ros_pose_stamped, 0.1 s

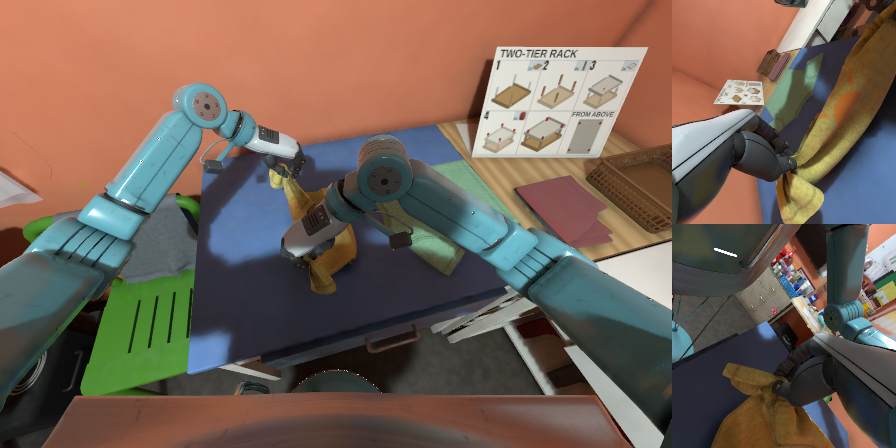R 362 51 912, 11 10 -99, -37 93 5, 0, tips 15 42 123, 23 55 125, 4 55 125. L 585 111 913, 22 -4 -97, -14 99 -7, 0, tips 16 -41 123, 20 -56 126, 3 -53 124. Base. Head 0 55. Camera 154 0 1316, 57 0 -82, 0 -100 0
right_pose: {position: {x: 0.3616, y: 0.0506, z: 0.9124}, orientation: {x: -0.188, y: 0.979, z: 0.040, w: 0.065}}
right_gripper: {position: 0.0000}
right_thumb: {thumb_x: 0.0150, thumb_y: 0.0416, thumb_z: 0.1225}
right_index: {index_x: 0.0227, index_y: 0.0550, index_z: 0.1251}
right_middle: {middle_x: 0.0042, middle_y: 0.0553, middle_z: 0.1250}
left_pose: {position: {x: 0.5848, y: 0.1112, z: 0.9131}, orientation: {x: -0.071, y: 0.991, z: -0.026, w: 0.109}}
left_gripper: {position: 0.0000}
left_thumb: {thumb_x: 0.0158, thumb_y: -0.0411, thumb_z: 0.1235}
left_index: {index_x: 0.0197, index_y: -0.0561, index_z: 0.1258}
left_middle: {middle_x: 0.0029, middle_y: -0.0532, middle_z: 0.1239}
base: {forward: 0.0000, left: 0.0000, turn_left: 0.000}
head: {pan: -0.001, tilt: 0.959}

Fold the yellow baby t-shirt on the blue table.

right_pose: {position: {x: 0.3558, y: 0.0740, z: 0.8889}, orientation: {x: -0.197, y: 0.978, z: 0.029, w: 0.053}}
right_thumb: {thumb_x: 0.0195, thumb_y: 0.0705, thumb_z: 0.1074}
right_index: {index_x: 0.0192, index_y: 0.0338, index_z: 0.1147}
right_middle: {middle_x: 0.0047, middle_y: 0.0446, middle_z: 0.1198}
left_pose: {position: {x: 0.5794, y: 0.1347, z: 0.8891}, orientation: {x: -0.060, y: 0.994, z: -0.016, w: 0.088}}
left_thumb: {thumb_x: 0.0193, thumb_y: -0.0722, thumb_z: 0.1072}
left_index: {index_x: 0.0198, index_y: -0.0330, index_z: 0.1143}
left_middle: {middle_x: 0.0044, middle_y: -0.0439, middle_z: 0.1190}
head: {pan: -0.002, tilt: 0.958}
